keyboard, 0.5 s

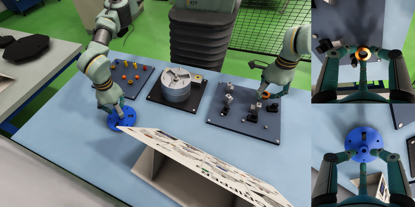R -210 527 378, 0 100 0, 100 0 9, 39, tips 0 -28 147, 24 14 147, -24 14 147. L 387 539 426, 0 100 0, 4 0 100, 35, tips 0 26 146, 23 -12 146, -22 -12 146. Base. Camera 590, -8 79 60, 99 10 0

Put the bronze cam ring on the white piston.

L> a111 r31 w26 q12 x15
